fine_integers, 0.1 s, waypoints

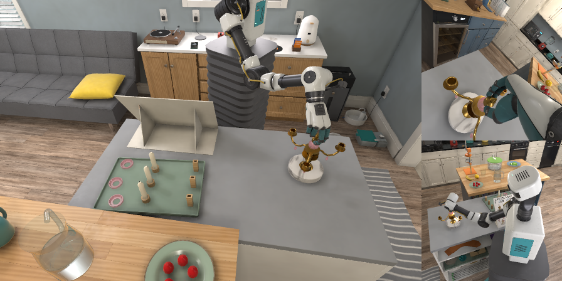R 598 -385 185, 0 1 -100, 71 -70 0, 20, tips 16 30 124, 24 65 125, 7 65 126, -9 40 59, -21 40 54. Base. Camera 753 -1138 798, -50 54 -68, 75 66 -3
59769,-38549,18497,-28919,-12125,-97,1961,1601,2996,12392,2410,6456,12520,662,6459,12561,-945,3968,5935,-2078,3969,5379,0,0,0

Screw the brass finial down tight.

59752,-38691,18479,-31300,-2635,37,465,1590,3900,12142,2294,6006,12387,630,5886,12352,-951,4023,5756,-2054,3957,5315,-32,-65,6
